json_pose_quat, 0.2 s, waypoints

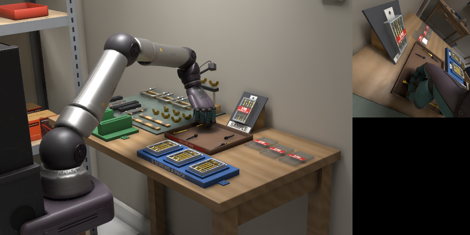R 660 140 12, 2 17 -98, -9 -98 -17, 0, tips 18 38 106, 19 54 108, 6 43 71, -10 40 63, -21 39 57. Base. Camera -537 -1192 653, 60 74 -32, 77 -64 -4
{"arm": {"position": [0.660, 0.140, 0.012], "rotation": [0.087, -0.995, 0.044, -0.005], "gripper": 0.000, "thumb": [0.018, 0.038, 0.106], "index": [0.019, 0.054, 0.108], "middle": [0.006, 0.043, 0.071], "ring": [-0.010, 0.040, 0.063], "little": [-0.021, 0.039, 0.057]}, "base": [0.000, 0.000, 0.000]}

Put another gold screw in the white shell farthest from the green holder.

{"arm": {"position": [0.653, 0.130, 0.037], "rotation": [0.083, -0.996, 0.043, -0.007], "thumb": [0.018, 0.041, 0.104], "index": [0.020, 0.051, 0.106], "middle": [0.006, 0.043, 0.068], "ring": [-0.010, 0.040, 0.061], "little": [-0.020, 0.040, 0.054]}}
